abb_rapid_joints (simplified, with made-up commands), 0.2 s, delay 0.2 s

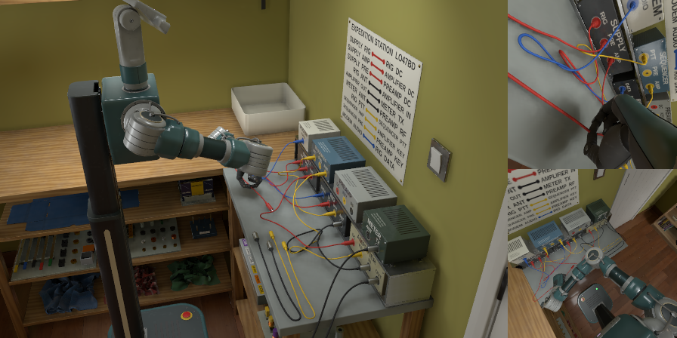R joints 67 -3 -108 94 35 -112 96, 411 94 32, -3 -47 -88, 100 -6 -1, 0, tips 18 40 106, 20 49 107, 6 45 63, -11 43 56, -22 42 51. Torso joints 732. Base. Camera 72 -1411 1031, 19 84 -51, 97 -23 -1
MoveAbsJ [66.7,-3.3,-107.5,94.4,35.4,-111.6,95.8], v10, fine, tool0;
g_MoveTo 0.0;
Set_thumb [18.3,40.1,105.8];
Set_index [19.6,49.1,106.6];
Set_middle [6.5,44.9,62.7];
Set_ring [-10.5,43.3,55.7];
Set_little [-21.9,41.7,51.0];
Set_torso [731.8];
Set_base [0.0,0.0,0.0];

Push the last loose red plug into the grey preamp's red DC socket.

MoveAbsJ [59.4,-4.4,-104.8,89.4,26.7,-110.8,90.6], v150, fine, tool0;
Set_thumb [21.4,61.4,91.1];
Set_index [24.7,30.2,91.4];
Set_middle [6.4,44.7,62.4];
Set_ring [-10.8,43.6,55.5];
Set_little [-21.4,41.5,51.4];
Set_torso [733.2];
Set_base [0.1,0.0,0.0];
